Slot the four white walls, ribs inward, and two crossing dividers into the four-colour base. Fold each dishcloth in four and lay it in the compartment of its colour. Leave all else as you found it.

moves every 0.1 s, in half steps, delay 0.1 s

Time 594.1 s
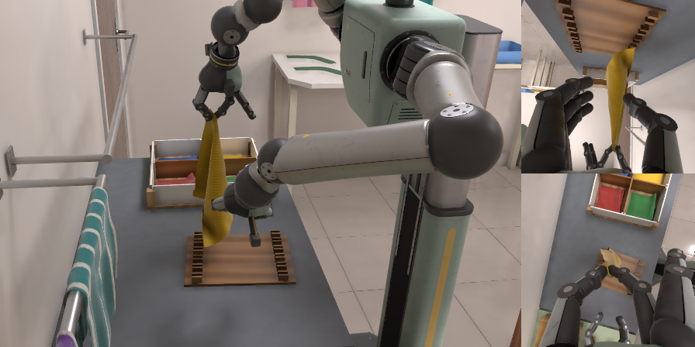C526 R476610545482591537589500545000t500491646i523589640m500506648r477589640e511515585 L492645503485561578402500481044t500532645i523470646m500470647r477470646e570571420

Lt500504501i500494502m500496501r500494502
Lt500516504i500476503m500484503r500475503
Lt500529504i500454498m500469503r500451497
Lt500539499i500443487m500463499r500441485
Lt500529497i500456484m500471497r500453480
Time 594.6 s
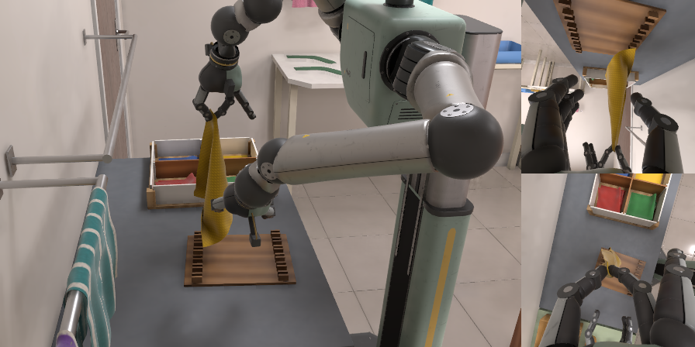C526 R476610545482591537589500545000t500491646i523589640m500506648r477589640e511515585 L492645503485561578402500481072t500544649i523447650m500455650r477446650e570571420

Li500471484
Lt500510497i500486490m500494498r500488491
Li500492494
Lt500504499
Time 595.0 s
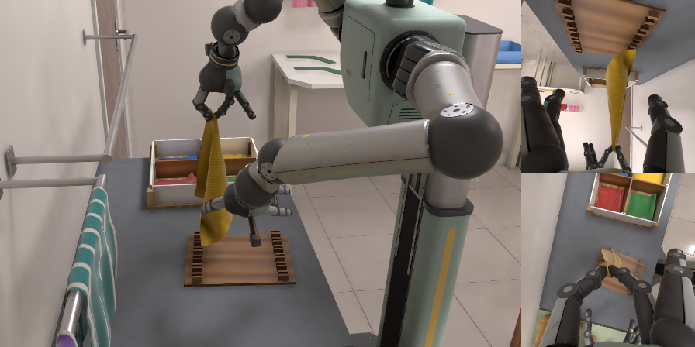C526 R476610545482591537589500545000t500491646i523589640m500506648r477589640e511515585 L492645503485561578402500481126t500572646i523401632m500427647r477400631e570571420

Lt500497500m500503500
R501498504498504500500 L501500506500498500500t500493500m500507500
R501500504498508500500 L501500506500496500500t500490500m500509500
R501500504500508500500 L501498506t500490499m500510499
